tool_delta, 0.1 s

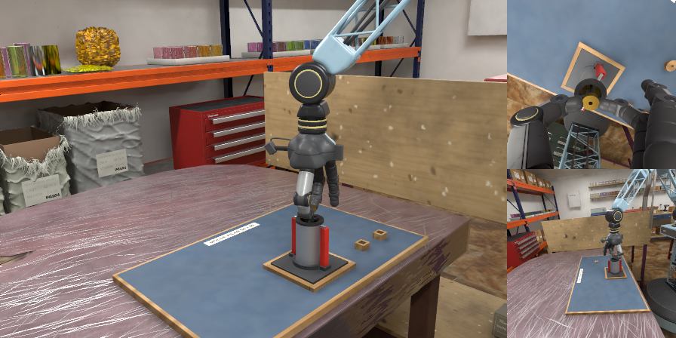R 114 368 901, -1 100 -1, 38 1 93, 22, tips 0 -25 158, 30 95 176, 0 20 160, -30 95 176. Base. Camera 523, -1 29 96, 100 3 0

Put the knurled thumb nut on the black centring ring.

R501498500499500548485t500506498m500491495r500500500 B500500500
